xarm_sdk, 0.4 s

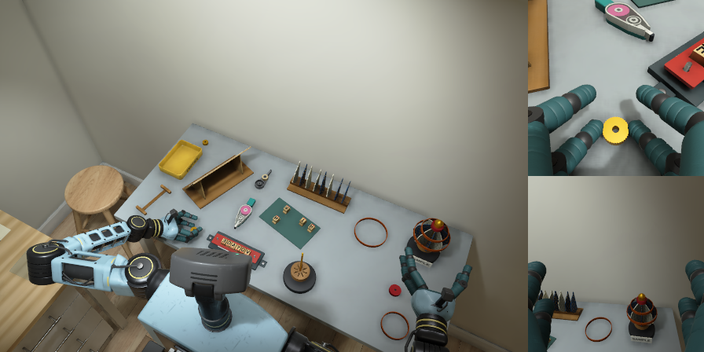R 367 -389 459, 98 19 -9, 18 -98 -7, 112, tips 19 -66 131, 19 66 131, -19 66 131, -19 -66 131. L 376 342 29, 66 -51 -55, -61 -79 0, 32, tips 19 24 131, 19 -24 131, -19 -19 134, -19 19 134. Base. Camera -180 -255 1366, 52 29 -80, 47 -88 -1
right.set_servo_cartesian([367.2, -389.3, 458.8, -141.1, -83.6, -28.3])
right.set_gripper_position(850)
right.move_thumb(18.6, -65.9, 131.2)
right.move_index(18.6, 65.7, 131.2)
right.move_middle(-18.6, 65.7, 131.2)
right.move_ring(-18.6, -65.7, 131.2)
left.set_servo_cartesian([376.4, 341.5, 29.1, -179.6, -56.8, -38.0])
left.set_gripper_position(245)
left.move_thumb(18.6, 24.2, 131.4)
left.move_index(18.6, -24.2, 131.1)
left.move_middle(-18.6, -19.0, 134.2)
left.move_ring(-18.6, 18.8, 133.9)
base.move(0.0, 0.0, 0.0)

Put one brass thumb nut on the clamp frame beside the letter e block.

right.set_servo_cartesian([367.9, -388.9, 458.9, -141.6, -83.5, -27.8])
left.set_servo_cartesian([375.9, 341.3, 37.5, -179.9, -56.7, -37.8])
left.set_gripper_position(250)
left.move_thumb(18.6, 24.4, 131.4)
left.move_index(18.6, -24.6, 131.2)
left.move_middle(-18.6, -11.3, 133.2)
left.move_ring(-18.6, 11.5, 133.8)
base.move(0.2, 0.2, 0.0)
